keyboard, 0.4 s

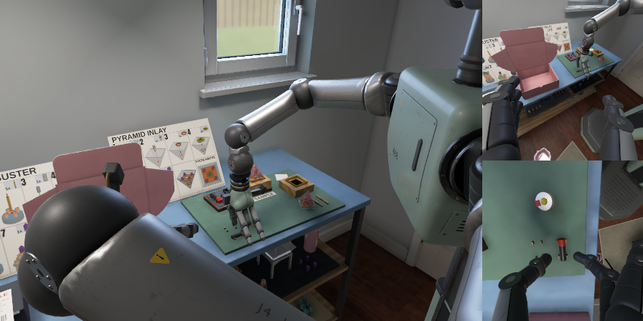R 7 692 922, 0 100 0, 53 1 -85, 34, tips 0 -27 145, 23 103 129, 0 25 147, -23 103 129. L -146 332 429, -1 49 87, 100 1 1, 126, tips 0 76 145, 23 -74 147, 0 -74 147, -23 -74 147. Base. Camera 750, 1 44 90, 100 -2 0

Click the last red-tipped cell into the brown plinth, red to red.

R> a1 f9 x4 thumb 0 3 0 middle 0 -4 0
